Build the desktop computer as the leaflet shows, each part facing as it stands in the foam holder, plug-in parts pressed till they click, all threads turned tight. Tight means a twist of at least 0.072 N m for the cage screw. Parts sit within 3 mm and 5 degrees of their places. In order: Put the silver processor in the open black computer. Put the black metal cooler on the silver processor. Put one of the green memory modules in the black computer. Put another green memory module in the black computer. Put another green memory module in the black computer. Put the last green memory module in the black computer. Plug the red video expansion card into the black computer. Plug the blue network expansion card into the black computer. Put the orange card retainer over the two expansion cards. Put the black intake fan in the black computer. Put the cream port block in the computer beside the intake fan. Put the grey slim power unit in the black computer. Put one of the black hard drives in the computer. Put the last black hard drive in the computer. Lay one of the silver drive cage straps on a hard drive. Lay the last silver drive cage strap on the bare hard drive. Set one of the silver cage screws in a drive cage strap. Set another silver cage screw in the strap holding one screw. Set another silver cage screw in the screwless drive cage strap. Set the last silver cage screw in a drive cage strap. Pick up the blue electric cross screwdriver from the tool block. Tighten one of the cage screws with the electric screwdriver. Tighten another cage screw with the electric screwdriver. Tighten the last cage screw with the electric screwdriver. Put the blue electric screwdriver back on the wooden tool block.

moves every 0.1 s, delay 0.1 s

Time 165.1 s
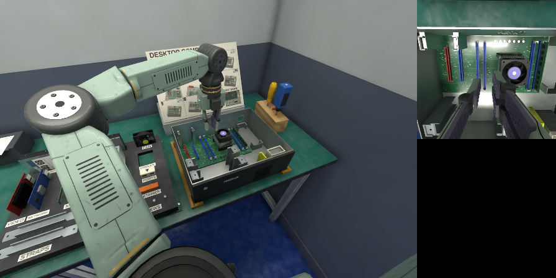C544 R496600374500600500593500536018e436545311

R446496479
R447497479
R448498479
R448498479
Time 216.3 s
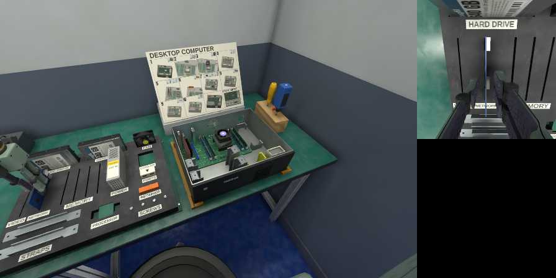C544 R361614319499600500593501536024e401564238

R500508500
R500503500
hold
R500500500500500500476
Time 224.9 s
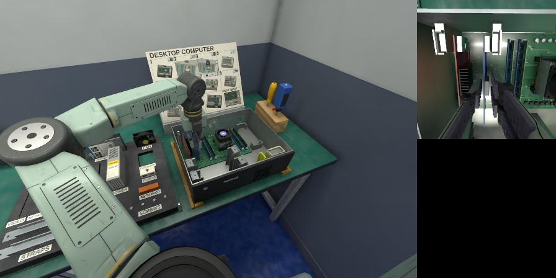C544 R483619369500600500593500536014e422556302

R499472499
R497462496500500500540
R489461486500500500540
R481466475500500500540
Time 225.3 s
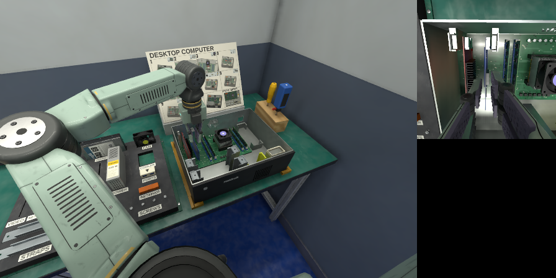C544 R483608368500600501593500536016e423551301

R473477465499500500540
R468489460499500500540
R465498457499500500537e474506452
R466503457
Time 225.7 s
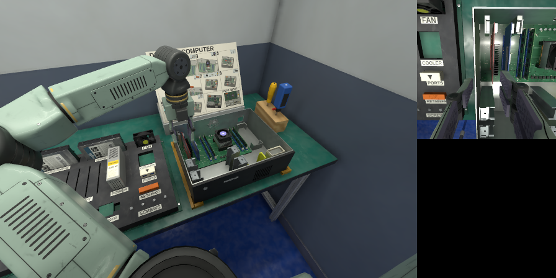C544 R472597355499600501593500536048e415546285

R466508456
R467512457
R468519458
R470525461
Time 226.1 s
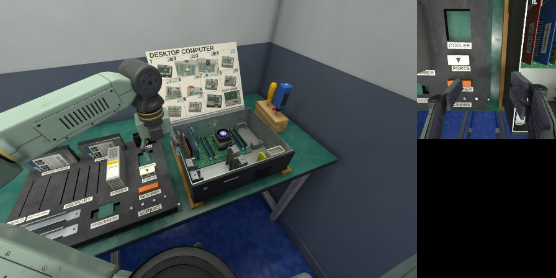C544 R458600337500600501593500536076e406550263

R476532469
R483534479
R491529489
R496519495
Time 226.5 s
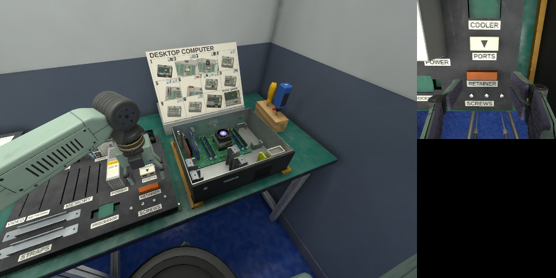C544 R448612324500600500593500536076e402559246

R499509499500500500500
hold
hold
hold
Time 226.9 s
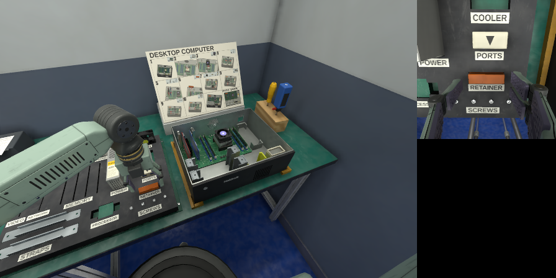C544 R446617322500600500593500536076e401562244

R500502500
R500505500
R500509500e498509500
R500512500e498509500
R500511500e499507501
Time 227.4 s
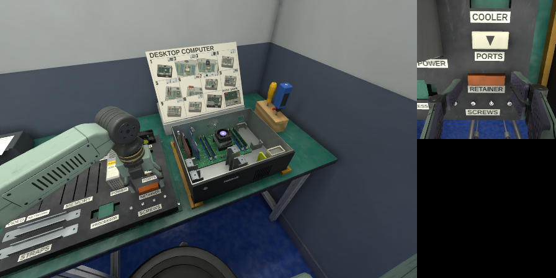C544 R446619322500600500593500536076e401563244

R500507500
hold
hold
R500500500500500500474
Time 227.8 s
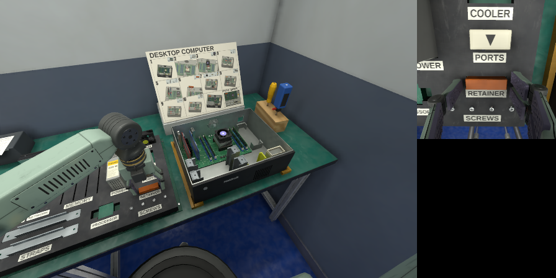C544 R447623322500600500593500536076e401565245

hold
hold
hold
hold
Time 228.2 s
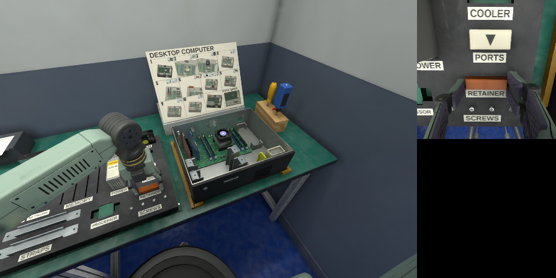C544 R447623322500600500593500536064e401565245

hold
hold
hold
hold
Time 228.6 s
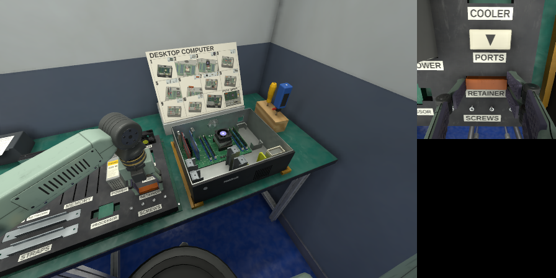C544 R447623322500600500593500536063e401565245

hold
R500494500
R500486500
R501473503
R504463509
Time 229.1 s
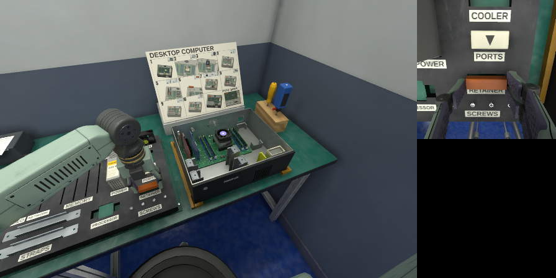C544 R447619322500600500593500536063e401564244

R510461522
R515465534
R519473542
R520481546
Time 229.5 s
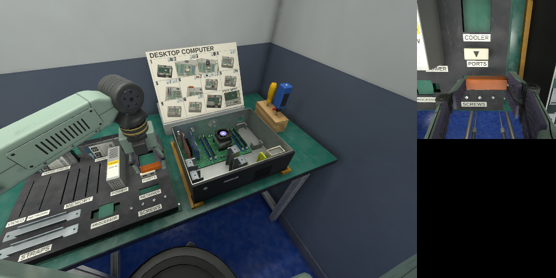C544 R451603333500600500593500536063e403555255

R521487548
R522491549
R523493550
R522496550
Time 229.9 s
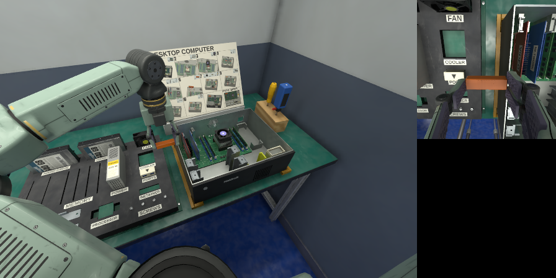C544 R461598354500600499593500536063e410549277

R522499550
R521503549
R518510542
R514517534
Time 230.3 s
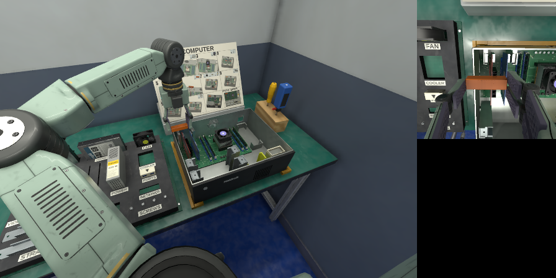C544 R470597375500600499593500536063e421548297

R508518519
R503516507
R499510501
hold
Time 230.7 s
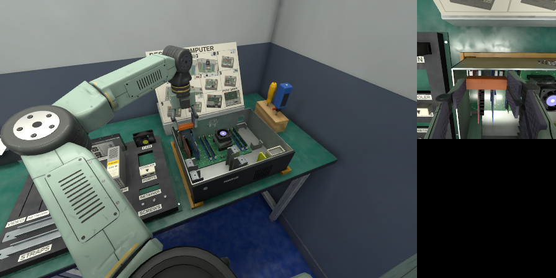C544 R473604381500600500593500536063e426551305

hold
hold
R500502500
R500505500
R500509500
